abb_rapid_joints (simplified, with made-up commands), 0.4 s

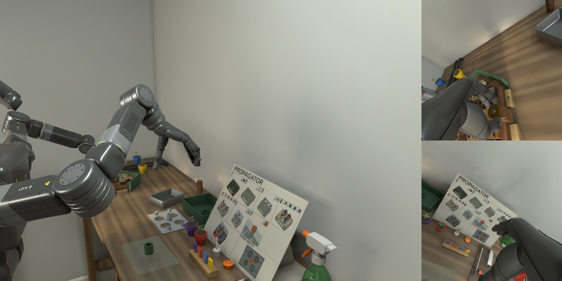R joints 108 34 -70 91 -105 96 -132, 525 -140 383, 0 0 -100, 100 9 0, 96, tips 15 -12 123, 21 106 124, 4 106 125, -13 107 122, -28 104 102. L joints 47 108 -70 102 71 -35 44, 336 626 83, -1 0 -100, -86 -51 1, 20, tips 15 -28 123, 24 -64 126, 6 -63 125, -10 -40 59, -21 -39 54. Torso joints 310. Base. Camera 344 -1151 713, 27 93 -25, 96 -28 -1
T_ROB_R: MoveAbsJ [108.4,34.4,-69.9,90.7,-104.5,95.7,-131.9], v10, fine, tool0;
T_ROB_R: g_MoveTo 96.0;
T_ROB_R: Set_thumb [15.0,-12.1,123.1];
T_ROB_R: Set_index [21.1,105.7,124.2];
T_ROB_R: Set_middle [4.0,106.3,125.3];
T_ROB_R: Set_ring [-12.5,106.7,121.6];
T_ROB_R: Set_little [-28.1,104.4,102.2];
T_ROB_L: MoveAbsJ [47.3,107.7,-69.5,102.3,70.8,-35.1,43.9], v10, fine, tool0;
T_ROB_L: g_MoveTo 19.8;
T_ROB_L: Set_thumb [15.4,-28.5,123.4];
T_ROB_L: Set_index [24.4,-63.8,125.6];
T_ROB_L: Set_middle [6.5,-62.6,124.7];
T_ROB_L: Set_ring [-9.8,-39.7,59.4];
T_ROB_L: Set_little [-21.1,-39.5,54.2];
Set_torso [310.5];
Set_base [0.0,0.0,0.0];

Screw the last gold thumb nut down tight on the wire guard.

T_ROB_R: MoveAbsJ [108.4,34.5,-69.9,90.8,-104.5,95.7,-131.9], v10, fine, tool0;
T_ROB_R: Set_thumb [14.9,-12.0,123.1];
T_ROB_L: MoveAbsJ [53.4,106.5,-74.8,92.6,111.3,-32.3,-18.2], v100, fine, tool0;
T_ROB_L: g_MoveTo 4.9;
T_ROB_L: Set_thumb [16.1,-36.6,121.0];
T_ROB_L: Set_index [22.4,-53.9,122.6];
T_ROB_L: Set_middle [6.4,-57.3,122.9];
T_ROB_L: Set_ring [-9.7,-41.1,56.6];
T_ROB_L: Set_little [-20.9,-39.5,52.5];
Set_base [-0.1,-0.1,0.0];
